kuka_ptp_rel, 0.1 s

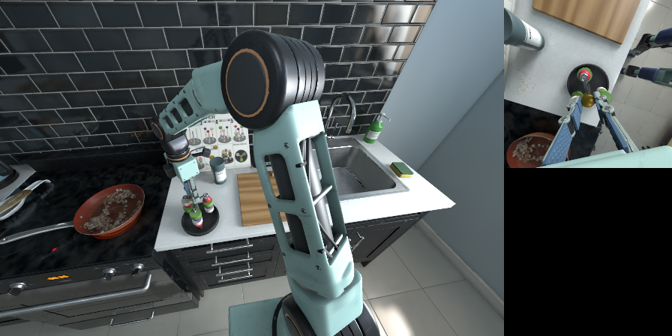R joints -17 28 22 98 -12 57 98, 444 279 164, 0 1 -100, -82 -57 0, 28. Torso joints 442. Base. Camera 2 123 670, 74 -11 -67, -14 -99 0

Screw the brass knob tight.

PTP_REL {A1 -0.89, A2 -0.15, A3 -1.19, A4 0.01, A5 0.66, A6 -0.10, A7 4.44}
GRIP(15.6)
